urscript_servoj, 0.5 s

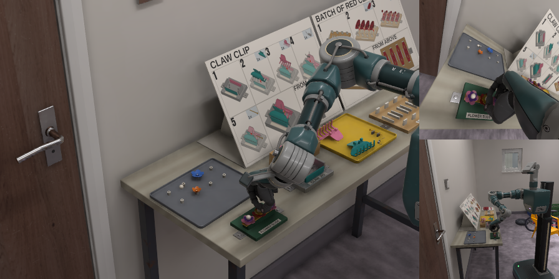R joints 91 11 -109 112 55 -99 134, 458 50 38, 2 0 -100, 87 -50 2, 0, tips 17 41 105, 19 51 107, 6 43 72, -10 40 65, -22 39 58. Torso joints 630. Camera -207 1178 1056, 49 -69 -53, -82 -57 -2
servoj([1.5847, 0.1967, -1.8947, 1.9591, 0.9663, -1.7236, 2.3401])
rq_move(255)
set_thumb([0.017, 0.041, 0.105])
set_index([0.019, 0.051, 0.107])
set_middle([0.006, 0.043, 0.072])
set_ring([-0.010, 0.040, 0.065])
set_little([-0.022, 0.039, 0.058])
set_torso([0.630])

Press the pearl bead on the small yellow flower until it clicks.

servoj([1.5570, 0.1909, -1.9168, 1.9403, 0.9411, -1.7076, 2.3440])
set_thumb([0.024, 0.070, 0.079])
set_index([0.027, 0.023, 0.079])
set_middle([0.007, 0.043, 0.067])
set_ring([-0.010, 0.040, 0.059])
set_little([-0.021, 0.040, 0.054])
set_torso([0.629])
